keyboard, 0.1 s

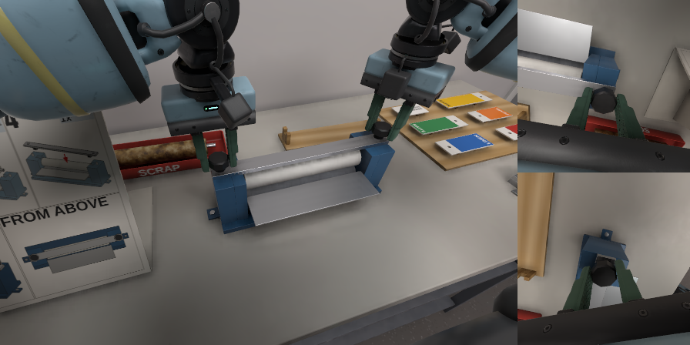R 227 257 374, 1 100 0, 70 0 -72, 32. L -63 258 287, 0 100 1, -96 0 -27, 32. Base. Head -16 45. Camera 392, 0 70 71, 100 0 0

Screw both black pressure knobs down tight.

R> x10 L> x10
